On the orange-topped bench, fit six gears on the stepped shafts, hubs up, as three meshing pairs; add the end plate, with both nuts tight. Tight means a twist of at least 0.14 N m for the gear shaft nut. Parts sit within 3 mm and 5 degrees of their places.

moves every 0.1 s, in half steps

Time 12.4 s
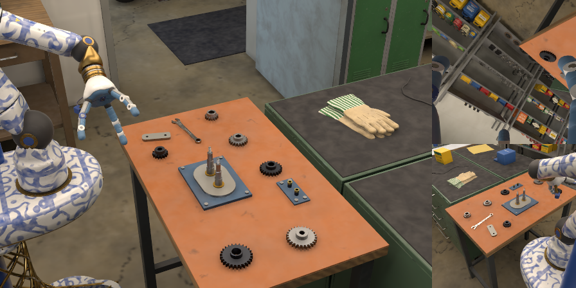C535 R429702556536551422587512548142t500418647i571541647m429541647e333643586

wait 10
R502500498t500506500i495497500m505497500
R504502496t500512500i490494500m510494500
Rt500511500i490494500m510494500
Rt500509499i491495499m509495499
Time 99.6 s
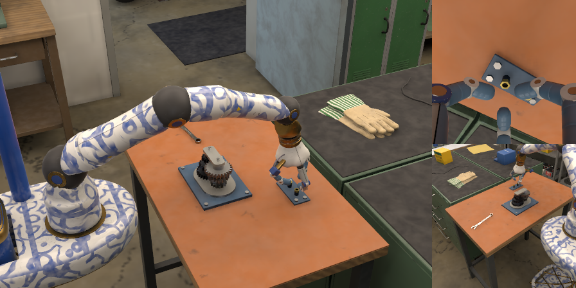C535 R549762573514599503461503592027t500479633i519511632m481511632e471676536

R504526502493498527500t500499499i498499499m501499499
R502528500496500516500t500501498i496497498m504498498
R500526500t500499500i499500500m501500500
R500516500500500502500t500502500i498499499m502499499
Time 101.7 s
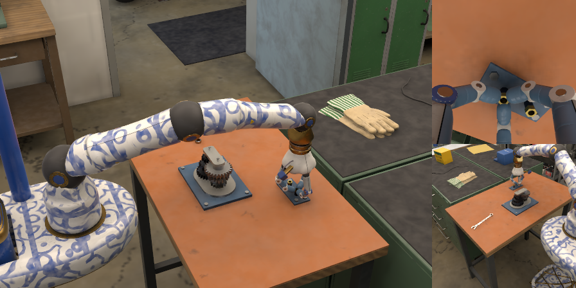C535 R549769573500600500460500592009t500487632i511506632m489506632e477687541

R500496500
R500480500500496500500
R500460500500488500500
R500434500500474498500
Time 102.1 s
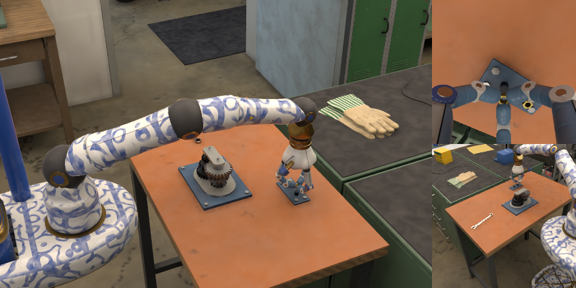C535 R549763573500600500454500589009t500487632i511506632m489506632e476685541

R498412500500460500500
R486404503500448500500e485468492
R469408511500440500500t500503498i496498497m504498497e479456488
R442432520498438500500i495497497m505498497e464440478
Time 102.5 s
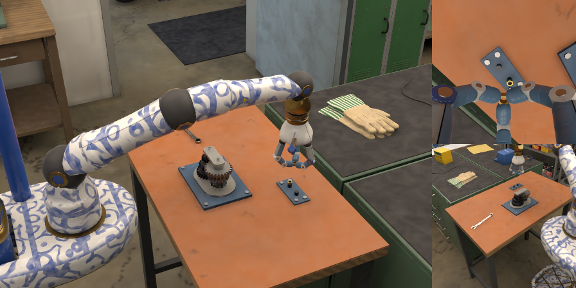C535 R545744575501600500424500565009t500487632i510506632m489506632e472678540

R419460530498440502500t500504498
R406482535500444502500
R402494537500446502500m505497497
R400500538500448502500
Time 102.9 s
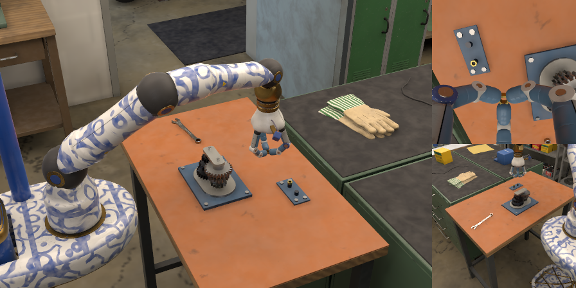C535 R525740582501600499404501528009t500487632i511506632m489506632e462664534

R400502538500450502500
R400502536500450502500
R400500536500450502500
R400500538500450502500e467474489
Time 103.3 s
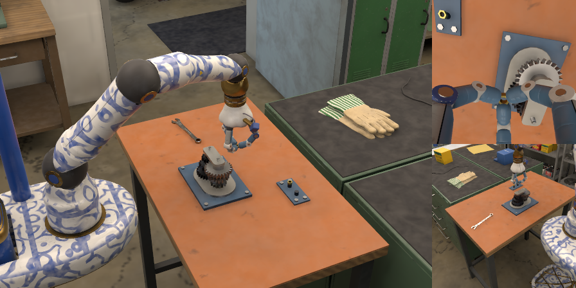C535 R504741590502600499400502492009t500487632i511506632m489506632e452655532

R404502537500450504500e473480491
R418502532502458504500
R435502526502468502500
R462500514502482502500
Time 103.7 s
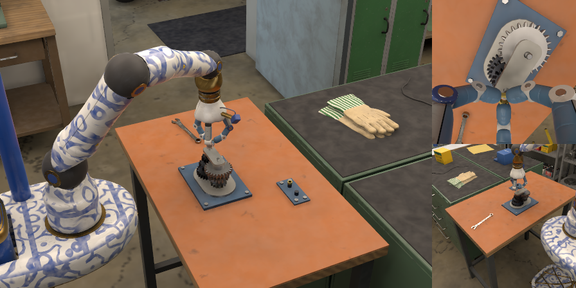C535 R488741596501600500407501464009t500487632i511506632m489506632e447651531

hold
R500500500
R500500500500500502500
hold
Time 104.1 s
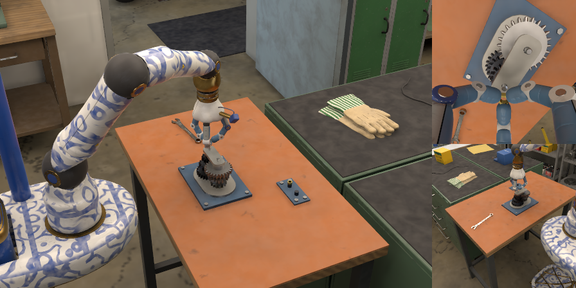C535 R488741596500600500407500463009t500487632i511506632m489506632e446651531

hold
R502500500500500498500
R500504500503500494500
R498508498503500490500
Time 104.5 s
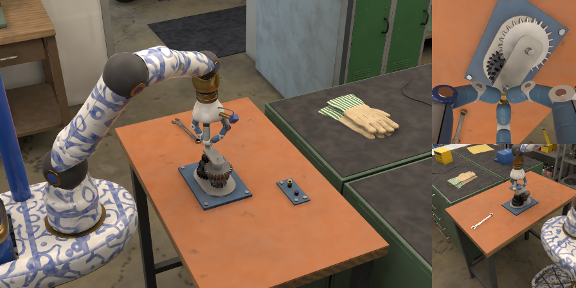C535 R488741596503600501407503463009t500487632i511506632m489506632e446650531

R496510498505500488500
R498510500505500488500
R500510500503500492500
R500510500
